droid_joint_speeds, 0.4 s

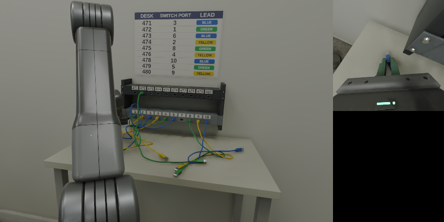R joints -50 44 83 -19 17 16, 555 453 819, 46 39 -80, 74 -67 10, 12. Torso joints 313. Base. Camera -145 -244 1144, 84 50 -22, 51 -86 3

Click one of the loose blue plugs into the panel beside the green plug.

[0.00, 0.00, 0.00, 0.00, 0.00, 0.00, 1.00, 0.000, 0.000, 0.000, 0.000]
